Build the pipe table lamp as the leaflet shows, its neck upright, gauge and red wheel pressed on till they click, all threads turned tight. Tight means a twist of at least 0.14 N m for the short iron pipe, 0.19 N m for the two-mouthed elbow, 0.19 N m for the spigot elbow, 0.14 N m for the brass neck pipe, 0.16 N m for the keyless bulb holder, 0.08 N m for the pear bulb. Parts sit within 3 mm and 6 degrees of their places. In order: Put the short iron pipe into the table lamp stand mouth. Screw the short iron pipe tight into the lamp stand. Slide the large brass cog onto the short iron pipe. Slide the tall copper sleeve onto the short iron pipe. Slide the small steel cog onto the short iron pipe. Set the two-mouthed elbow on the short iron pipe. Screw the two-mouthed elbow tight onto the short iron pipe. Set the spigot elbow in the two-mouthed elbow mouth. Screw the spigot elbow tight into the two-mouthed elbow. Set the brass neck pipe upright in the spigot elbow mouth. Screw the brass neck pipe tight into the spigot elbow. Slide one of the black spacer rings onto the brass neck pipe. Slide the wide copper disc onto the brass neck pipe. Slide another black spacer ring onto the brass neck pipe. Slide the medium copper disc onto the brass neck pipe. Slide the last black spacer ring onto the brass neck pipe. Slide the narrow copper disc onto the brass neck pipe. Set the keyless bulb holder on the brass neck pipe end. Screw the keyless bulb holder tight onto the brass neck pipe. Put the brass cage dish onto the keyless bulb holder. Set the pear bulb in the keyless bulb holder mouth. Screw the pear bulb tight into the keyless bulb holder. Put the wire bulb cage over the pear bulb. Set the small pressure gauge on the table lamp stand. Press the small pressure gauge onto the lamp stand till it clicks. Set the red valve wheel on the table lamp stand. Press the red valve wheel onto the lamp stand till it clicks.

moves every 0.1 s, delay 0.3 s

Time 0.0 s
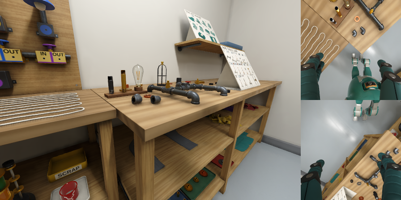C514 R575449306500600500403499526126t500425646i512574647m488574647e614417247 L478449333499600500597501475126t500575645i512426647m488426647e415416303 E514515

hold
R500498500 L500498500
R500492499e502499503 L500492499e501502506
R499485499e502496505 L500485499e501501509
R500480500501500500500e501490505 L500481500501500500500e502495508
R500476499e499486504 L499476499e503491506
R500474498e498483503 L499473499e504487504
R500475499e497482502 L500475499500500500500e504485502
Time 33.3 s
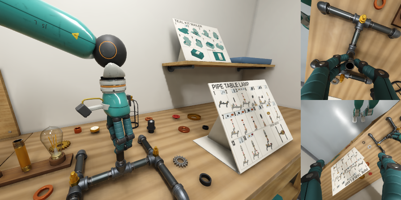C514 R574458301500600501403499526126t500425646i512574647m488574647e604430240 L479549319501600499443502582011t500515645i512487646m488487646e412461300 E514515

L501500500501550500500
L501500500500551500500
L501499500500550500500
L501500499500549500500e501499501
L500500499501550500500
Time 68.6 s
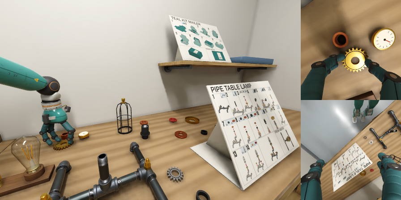C514 R574458301500600501403499526126t500425646i512574647m488574647e604430239 L405572358500600500600500492056t500543646i512479647m488461647e394481292 E514515

Lt500483497i500512495m500512498
Lt500480497i500514495m500512498
hold
Lm500503500
hold
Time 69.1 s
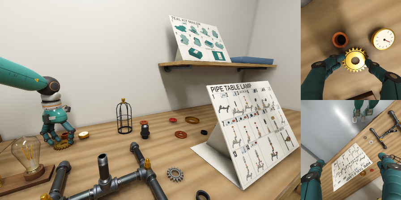C514 R574458301500600501403499526126t500425646i512574647m488574647e604430239 L405572358500600500600500492051t500542645i512478647m488469645e394481292 E514515

hold
hold
L499496499
L499488499500501500500e497488499
L502474498500506500500
L507464495500513500500
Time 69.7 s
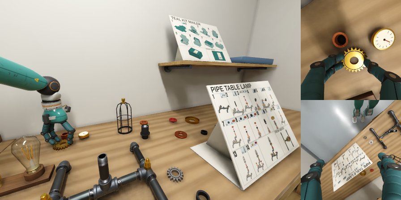C514 R574458301500600501403499526126t500425646i512574647m488574647e604430239 L405572358500600500600500492047t500539645i512476648m488474645e394481292 E514515

L518462486500522500500t500488498i500516496m500508499
L528464478500530500500t500491498i500512498m500510498
L528474478499529500500t500501503i500497504m500502502
L515489488499515500500t500502503i500496504m500500502
Lt500501503i500497504m500500502
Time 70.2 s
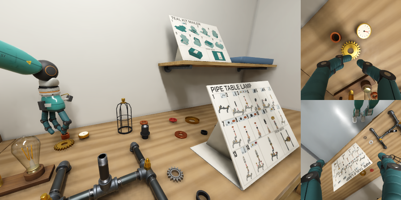C514 R574458301500600501403499526126t500425646i512574647m488574647e604430239 L410557354500600501594501467017t500521642i512497642m488478645e390471289 E514515

Lt500497501m500504500
L500500500500500500500t500496500m500504500
Lt500495500m500504500
Lt500495500m500504500
Lt500496500m500504500
